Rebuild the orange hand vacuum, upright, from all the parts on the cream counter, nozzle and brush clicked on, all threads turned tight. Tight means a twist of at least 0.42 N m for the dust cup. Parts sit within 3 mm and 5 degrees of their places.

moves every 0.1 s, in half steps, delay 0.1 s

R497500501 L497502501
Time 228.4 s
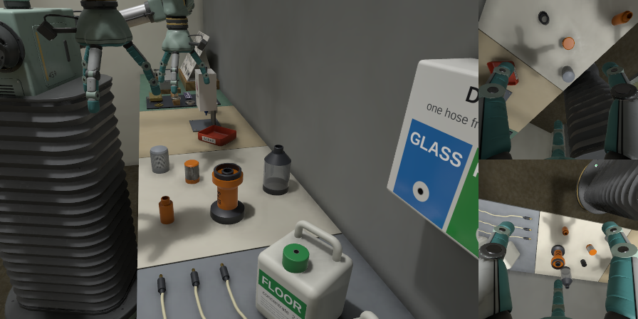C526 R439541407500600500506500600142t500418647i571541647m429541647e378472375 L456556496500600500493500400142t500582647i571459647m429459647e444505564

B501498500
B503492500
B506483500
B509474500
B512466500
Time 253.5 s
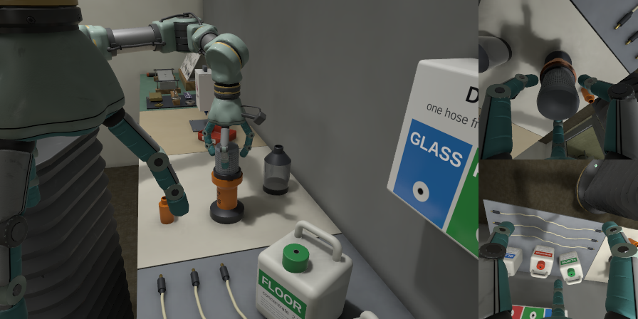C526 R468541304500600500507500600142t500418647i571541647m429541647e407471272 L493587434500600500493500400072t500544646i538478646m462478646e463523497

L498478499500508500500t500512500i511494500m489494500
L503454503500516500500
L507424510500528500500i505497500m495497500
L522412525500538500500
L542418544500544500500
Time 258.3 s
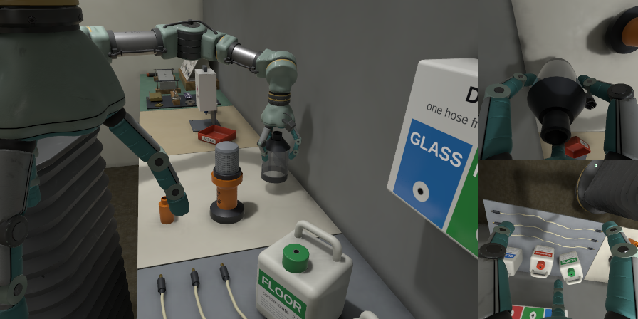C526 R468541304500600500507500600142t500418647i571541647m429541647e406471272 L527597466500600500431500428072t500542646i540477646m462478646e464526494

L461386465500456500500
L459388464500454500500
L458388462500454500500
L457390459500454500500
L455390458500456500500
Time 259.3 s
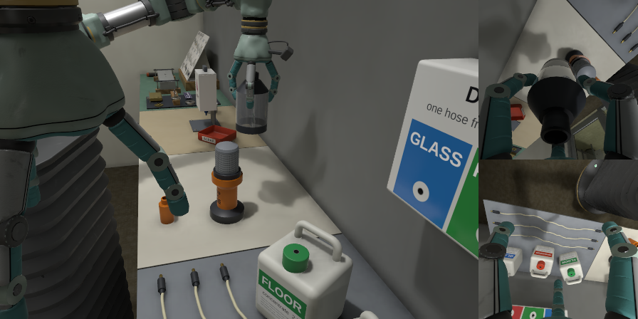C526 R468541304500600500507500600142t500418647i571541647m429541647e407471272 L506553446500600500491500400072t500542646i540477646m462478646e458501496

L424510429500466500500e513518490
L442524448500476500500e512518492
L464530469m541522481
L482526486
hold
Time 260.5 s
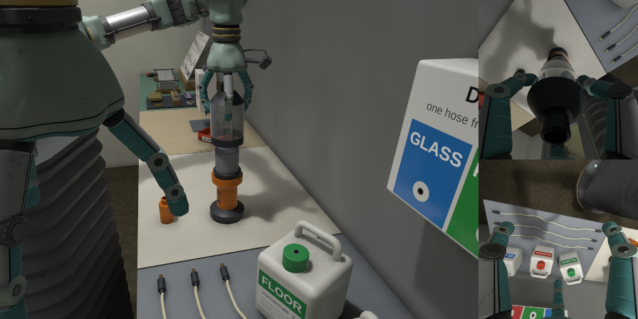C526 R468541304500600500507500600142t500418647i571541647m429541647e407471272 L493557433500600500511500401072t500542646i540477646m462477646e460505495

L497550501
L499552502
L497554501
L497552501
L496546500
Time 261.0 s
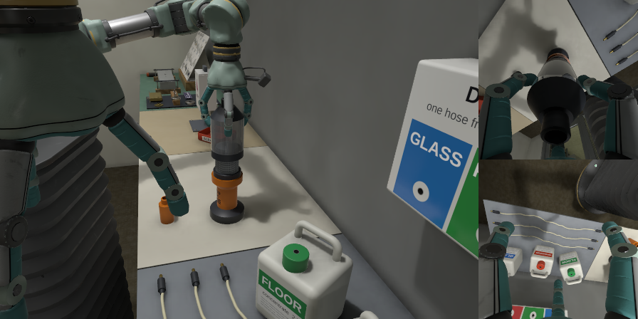C526 R468541304500600500507500600142t500418647i571541647m429541647e407471272 L493567433500600500511500401072t500542646i540477646m462477646e461511496

L497538501t500469489i458522481
L498528499
L498520499
L498512499
L497510501
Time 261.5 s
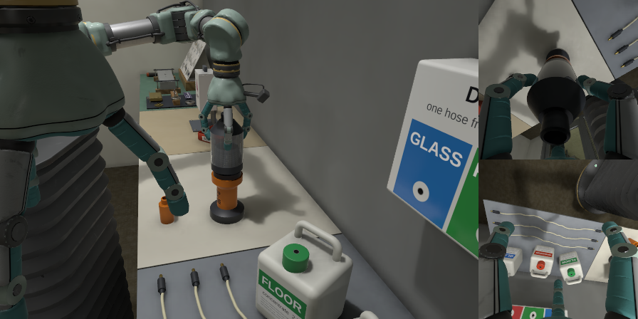C526 R468541304500600500507500600142t500418647i571541647m429541647e407471272 L493575433500600500511500401072t500542646i540477646m462477646e462516496

L497512501
L497512501
L497514501
L497512501
L497512501
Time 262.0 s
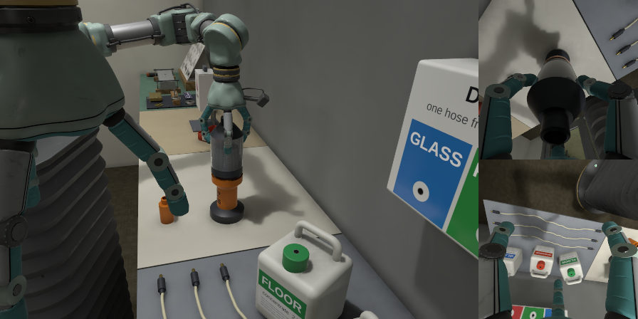C526 R468541304500600500507500600142t500418647i571541647m429541647e407471272 L493577433500600500511500401072t500542646i540477646m462477646e462517496

L497508501
L497506501
L497506501
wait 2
L497506501500522500500
L495506502500546500500
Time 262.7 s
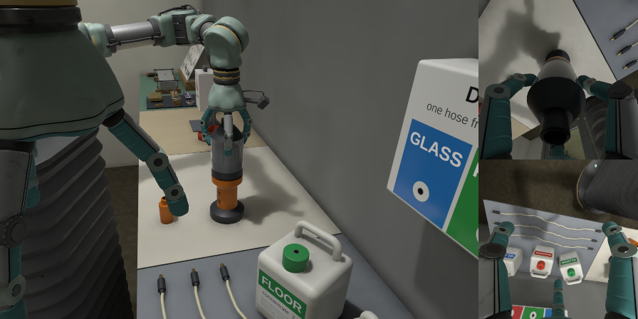C526 R468541304500600500507500600142t500418647i571541647m429541647e407471272 L493578433500600500510500401072t500542646i540477646m462477646e462518496

L495506502500576500500m542521481
L494506504500592500500
L494506504500604500500
L494506504500608500500
L494506504499610502500
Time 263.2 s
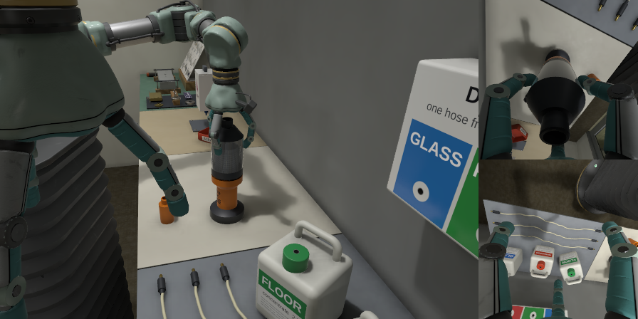C526 R468541304500600500507500600142t500418647i571541647m429541647e407471272 L493579433500600500454501411072t500542646i540477646m462477646e462515496

L494506504499610502500
L496506505499610502500
L495506507500608500500
L495506507500608500500
L495506507500606500500
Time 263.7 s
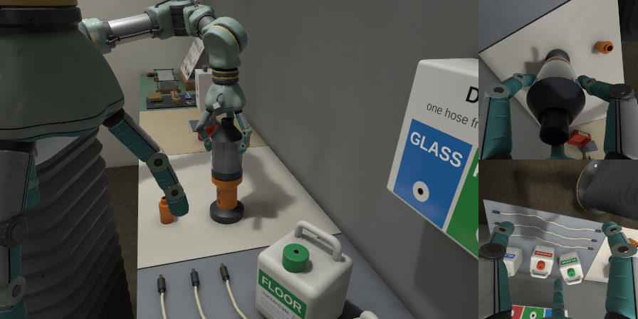C526 R468541304500600500507500600142t500418647i571541647m429541647e407471272 L493579434501600500404501471072t500541646i540477646m462477646e461512496

L498506505499596502500
L499506506499580502500t500477494i467518489m533517488
L501504503499552502500t500492498i488506498m512506498
L504502500t500501500i501500500m499500500
Lt500502500i501499500m498499500
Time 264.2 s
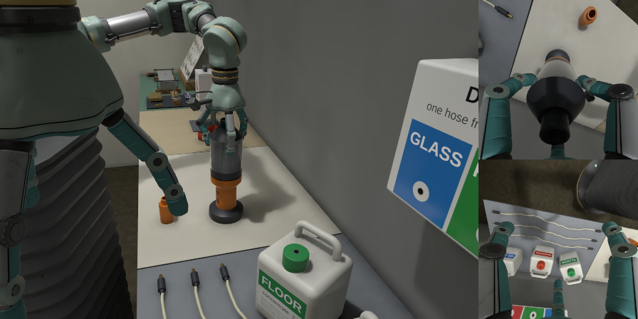C526 R468541304500600500507500600142t500418647i571541647m429541647e407471272 L492579434500600500404500529074t500543646i541476646m461476646e460509496

Lt500502500i502498500m498498500
L500502500t500502500i503498500m497497500
L498502499500496500500t500506500i505497500m496497500
L497500501500472500500t500507500i502499500m497499500
L497500501500442500500t500505501m498500500
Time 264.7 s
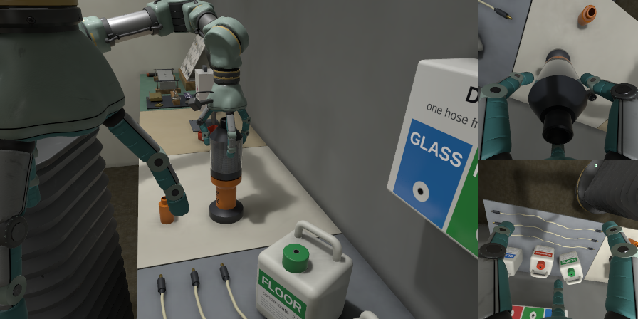C526 R468541304500600500507500600142t500418647i571541647m429541647e407471272 L493579434500600500404500529085t500549646i545474647m457474646e461509496

L497500501500408500500t500501501
L498502499501384498500
L498502499500372500500
L498502499500366500500
L498500499500364500500
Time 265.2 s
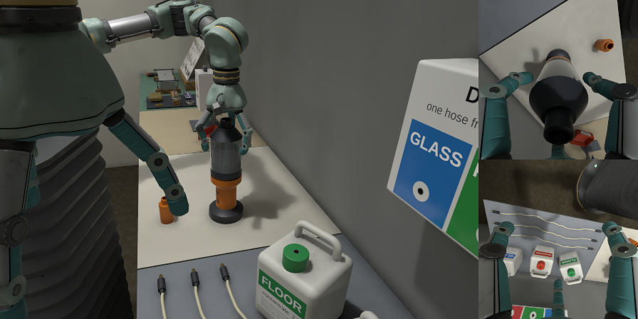C526 R468541304500600500507500600142t500418647i571541647m429541647e407471272 L493579434500600500409500458088t500552647i545474646m456474646e461511496

L498500499500364500500
L500500500500364500500
L500502500500364500500
L499502502500364500500
L497502501500364500500e504534500
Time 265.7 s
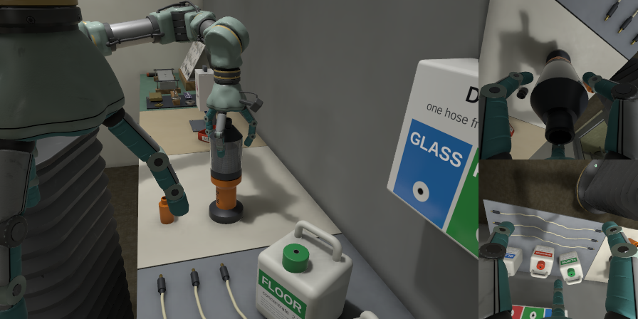C526 R468541304500600500507500600142t500418647i571541647m429541647e407471272 L493579434500600500487500401087t500552647i545474646m456474646e462516497

L497500501500364500500
L497502501500366500500
L499502502500366500500
L499502502502364501500
L499502502502364501500
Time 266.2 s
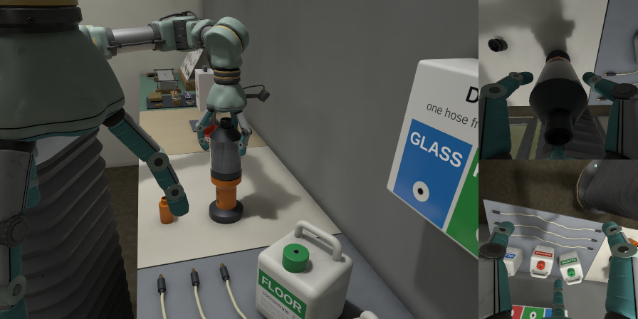C526 R468541304500600500507500600142t500418647i571541647m429541647e407471272 L493579434500600500577500436087t500552647i545474646m456474646e462522497

L497502501500364500500
L497502501501364498500
L497502501501364498500
L497500501500364500500
L498500499500366500500
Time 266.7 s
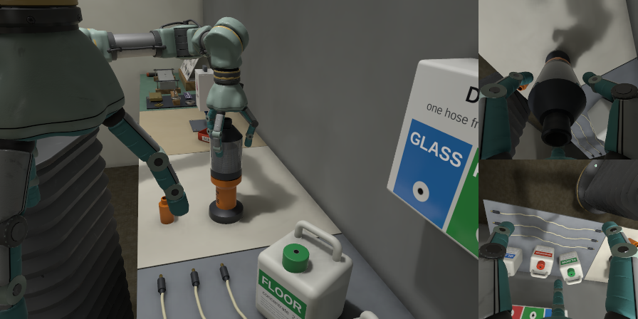C526 R468541304500600500507500600142t500418647i571541647m429541647e407471272 L493579434500600500595500531087t500552647i545474646m456474646e462528497

L497502501500366500500
L497502501500364500500
L497502501500364500500
L496500500500364500500
L496500498500366500500
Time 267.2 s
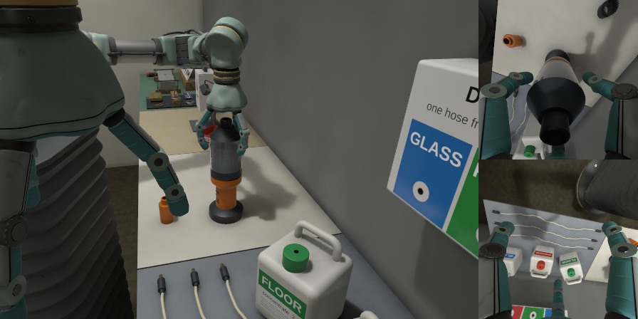C526 R468541304500600500507500600142t500418647i571541647m429541647e407471272 L493579434500600500525500597087t500552647i545474646m456474646e463534496

L496502500500368500500t500496500i496502500m504502500e502510495
L497502501500382500500t500495500i496503500m504503500
L497502501500402500500t500495500i496503500m504503500
L497500501500436500500t500495500i496503500m504503500
Lt500495500i499499500m504502500
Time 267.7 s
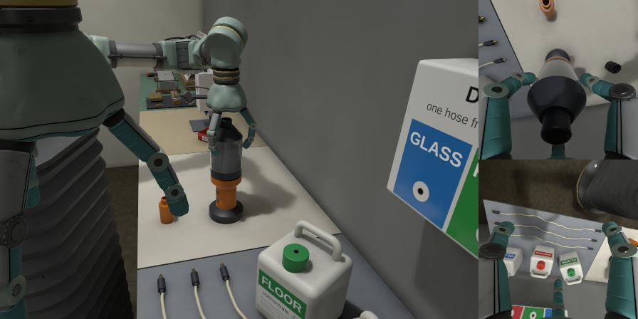C526 R468541304500600500507500600142t500418647i571541647m429541647e406472272 L493579434500600500442500581079t500547647i543477647m460477646e463538495

Lt500495500m501500500
L500502500t500494499i490503499m508505499
Lt500481495i473514493m524515493
L500502500500504500500t500470490i459522484m538523484
L499502502500528500500t500467488i457523481m541524480
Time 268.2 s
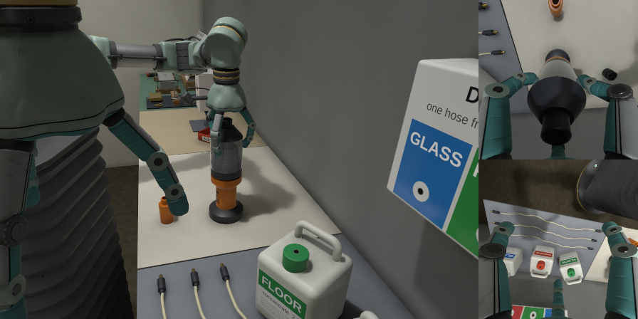C526 R468541304500600500507500600142t500418647i571541647m429541647e406472272 L493579434500600500436500576073t500543647i541478646m462478646e463539495

L499504502500558500500
L499506502500592500500m541522480
L498506499500616500500m542522480
L498506499500630500500
L498506499500636500500
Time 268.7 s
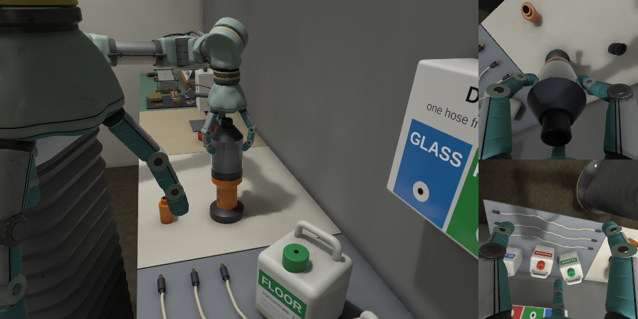C526 R468541304500600500507500600142t500418647i571541647m429541647e406472272 L493579435500600500485500599072t500542646i540478646m461479646e463536496

L498506499500636500500
L498506499500636500500
L496506498500636500500
L496506498500636500500
L496506500502636501500i459524481m543521480
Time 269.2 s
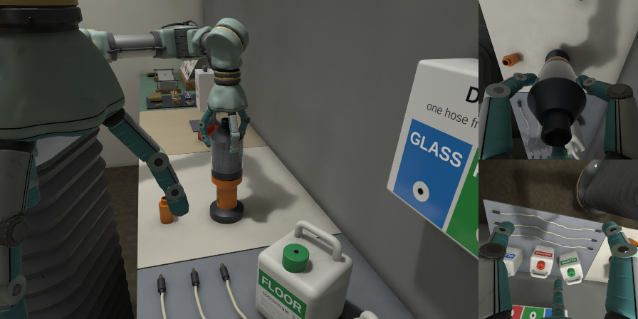C526 R468541304500600500507500600142t500418647i571541647m429541647e406472272 L494579434500600500575500566072t500542646i540478646m461479646e462529497

L496506500502636501500
L496506500500636500500
L496506500500636500500
L495506502500636500500
L495506502500638500500
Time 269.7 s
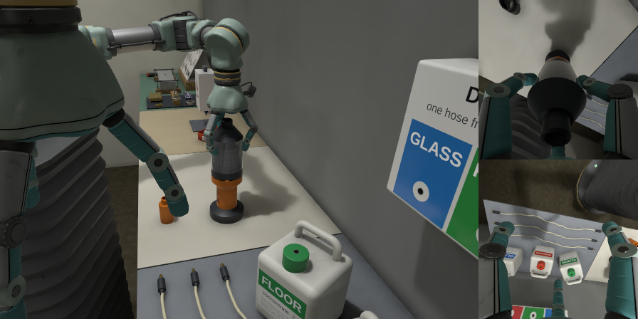C526 R468541304500600500507500600142t500418647i571541647m429541647e406472272 L494579434500600500596500472072t500542646i540478646m462478646e462522497

L495506502500636500500
L497506503500636500500
L497506503500636500500
L499508502500636500500
L499508502500636500500m543520480
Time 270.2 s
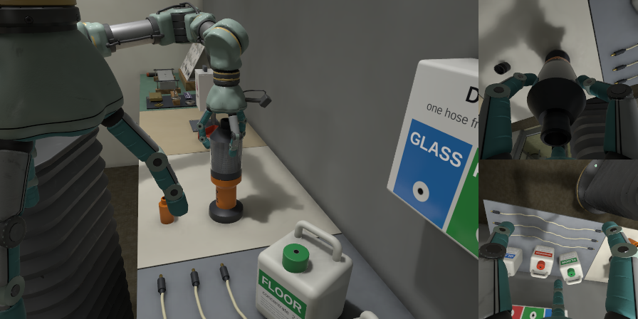C526 R468541304500600500507500600142t500418647i571541647m429541647e406472272 L493580434500600500528500404072t500542646i540478646m461478646e462517497

L499510502500636500500
L499512502500638500500
L499514502500630500500
L499514502500592500500
L502512501500548500500
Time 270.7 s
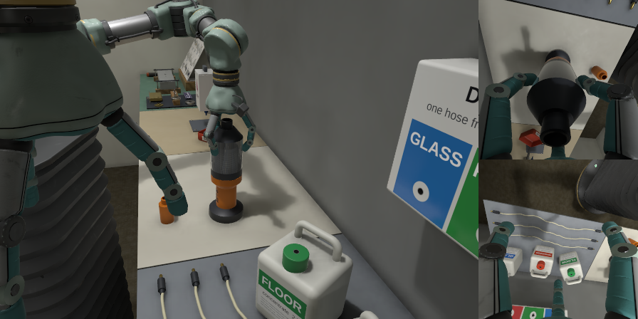C526 R468541304500600500507500600142t500418647i571541647m429541647e407472272 L493580434500600500436500423072t500542646i540478646m462478646e461512496

L502512501
hold
hold
L498514499500546500500
L498516499499590502500t500470489i460526481m543520480
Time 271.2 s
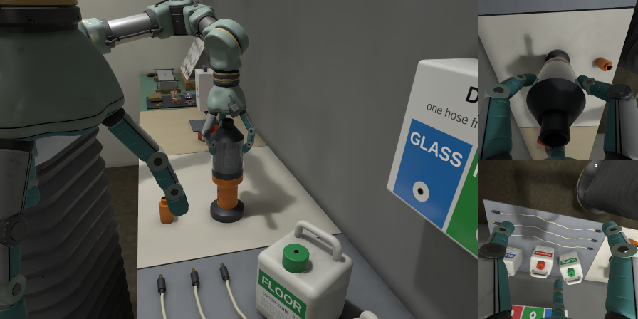C526 R468541304500600500507500600142t500418647i571541647m429541647e407472272 L493580434500600501426500432072t500541646i540477646m461477646e461511496

L496518498499626502500
L496518500499632502500
L495520502499622502500
L494520504499602502500t500477493i469521488m534516488
L495510502501566503500t500492498i489508498m513505498
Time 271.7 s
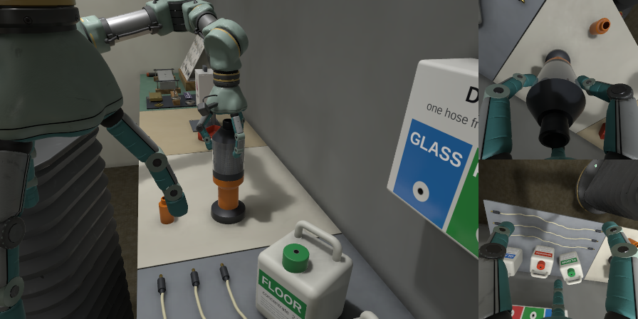C526 R468541304500600500507500600142t500418647i571541647m429541647e407472272 L493580434501600500400501510072t500541645i539476646m461478646e461508495

L497500503501534503500t500501500i501500500m500499500
L497498503t500502500i503500500m500498500
Lt500503500i504500500m499497500
Lt500503500i504499500m498497500
L496500500500498500500t500507501i505498501m496496501
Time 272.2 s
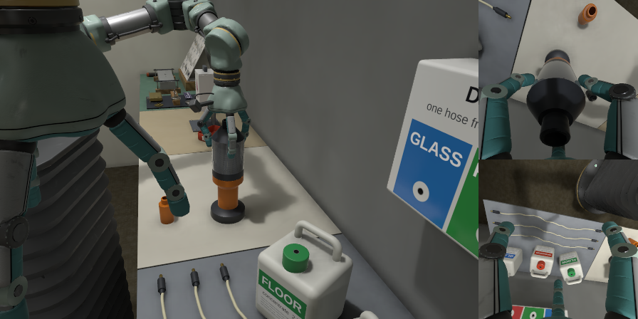C526 R468541304500600500507500600142t500418647i571541647m429541647e407472272 L493580434500600500405500530079t500544646i542474646m458476646e461507495

L498500499500480500500i503499501m497498501
L498500499500460500500i501500500m499499500
L498502499500434500500t500502500i499501500
L498502499500418500500
L498502499501408498500
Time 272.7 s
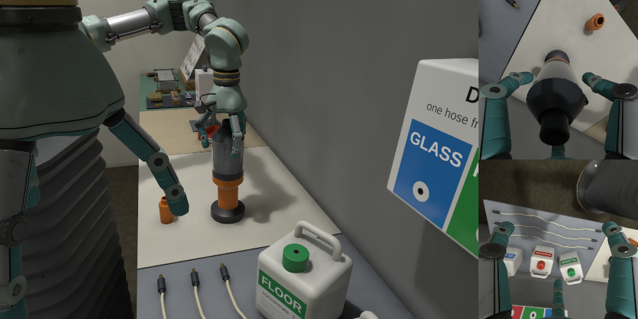C526 R468541304500600500507500600142t500418647i571541647m429541647e406472272 L493579434500600500400500505088t500551646i545474647m455474646e461507495

L497502501501406498500t500496500i497502500m504502500
L497502501500416500500t500495500i496503500m504503500
L499500502500430500500t500495500i496503500m504503500
L499502502500456500500t500495500i500499500m504503500
L499502502500478500500t500495500i499498500m504502500
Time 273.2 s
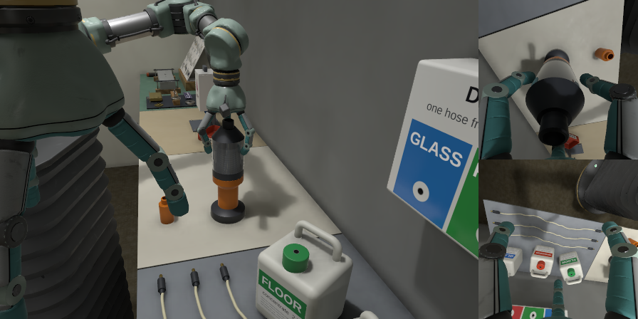C526 R468541304500600500507500600142t500418647i571541647m429541647e406472272 L493579434500600500415500447080t500546646i544477647m459476646e461510496

Lt500495500m500500501
Lt500495500i499499500m499500500
Lt500495500
L497504501t500499500i498499500m501502500
L497514501t500488497i481509497m517511496
L497524501500504500500t500476492i466518490m533519489
L497524501500532500500t500467487i456524482m542524481
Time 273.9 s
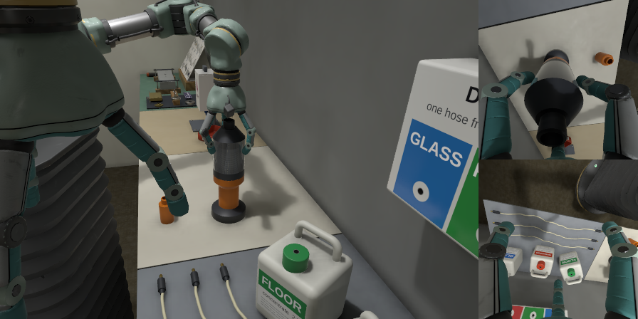C526 R468541304500600500507500600142t500418647i571541647m429541647e406472272 L493580434500600500418500442074t500540646i544477647m460477646e461510496

L497522501500560500500
L498520504500558500500t500469488i459524483m541523482
L498520504502538501500
L498520505
hold
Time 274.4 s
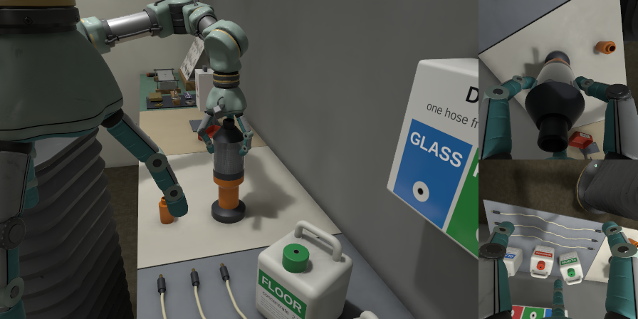C526 R468541304500600500507500600142t500418647i571541647m429541647e407472272 L493581434500600500406500466071t500538645i537473646m456482645e461510495

hold
L498510505t500476492i472520490m535516489
L498502505t500492498i490507499m513505499
Lt500501500i501500500m500500501
L498500504t500502500i502499500m499499500
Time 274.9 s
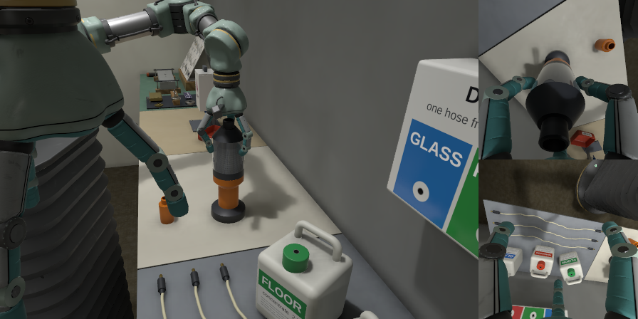C526 R468541304500600500507500600142t500418647i571541647m429541647e407472272 L493580434500600501405500468073t500539646i537473646m455482646e461510495

L497500503t500502500i502498500m498499500
L497496503t500503500i502498500m497498500
L497484501t500514500i509497500m494492500
L497466501t500513501i511498501m497492501
L486434496498500499500t500509501i507501501m501495501
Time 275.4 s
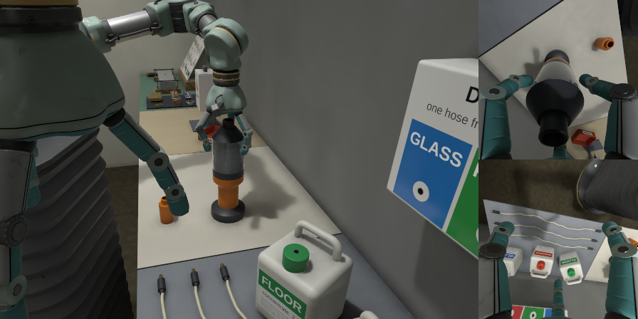C526 R468541304500600500507500600142t500418647i571541647m429541647e406472272 L493579434500600501405500469089t500549646i544470646m450477646e461509495

L470412493t500494500i496506500m507500500
L436420487t500488500i491507500m511504500
L408452481t500488500i490507500m511505500
L391502479t500488500i490506500m511505500
L393544479t500490500i490506500m511506500
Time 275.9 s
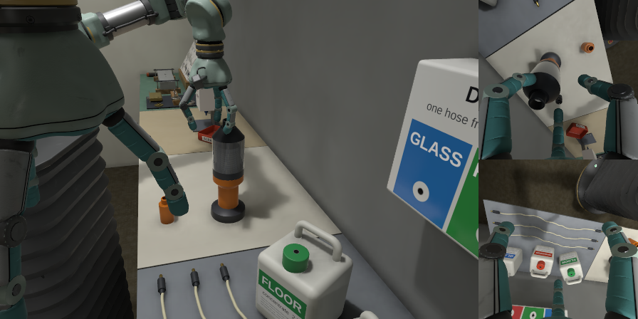C526 R468541304500600500507500600142t500418647i571541647m429541647e406472272 L482565432501600500405501469073t500542647i540477647m460477647e457501497

L408580481t500495500i491505500m505503500
L421600485t500497500i496502500m505503500
L431610487m502501500
L438614488t500494498i494503498m507504498
L439616489t500499500i498501500m502501500
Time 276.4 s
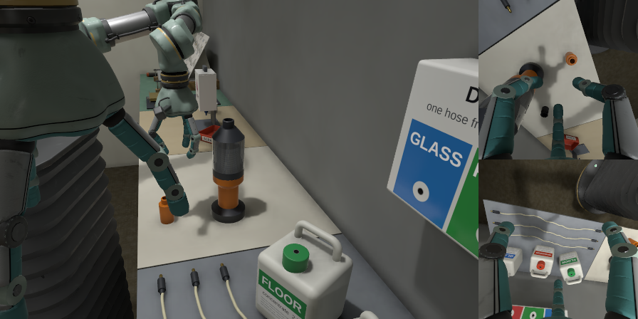C526 R468541304500600500507500600142t500418647i571541647m429541647e407472272 L464582428500600500405500469055t500534647i531482647m469482647e460509497

L446616489
L454610491
L466600494t500501500
L477576497t500501500
L487552499500500500500
